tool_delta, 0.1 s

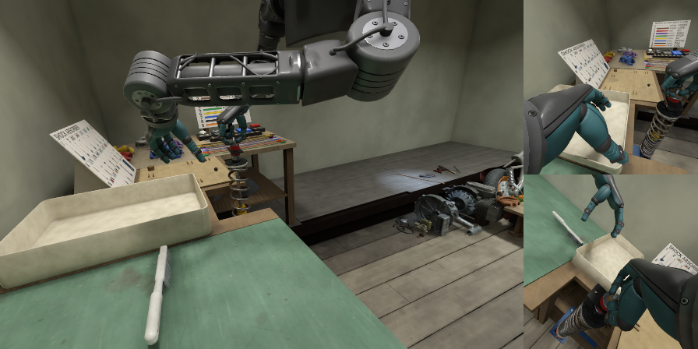R -101 179 772, 0 100 1, -85 0 -53, 4, tips 13 31 107, 19 57 109, 7 44 65, -10 41 57. L -193 150 578, 30 87 39, 79 0 -61, 91, tips 15 6 124, 21 -99 125, 4 -100 125, -13 -99 121. Base. Camera 1182, -2 35 94, 100 7 0

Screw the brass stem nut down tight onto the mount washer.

R499501501500500500512t501490500i498512499m500499504r500499504 L500500500t500500500i500500500m500500500r500500500 B500500500
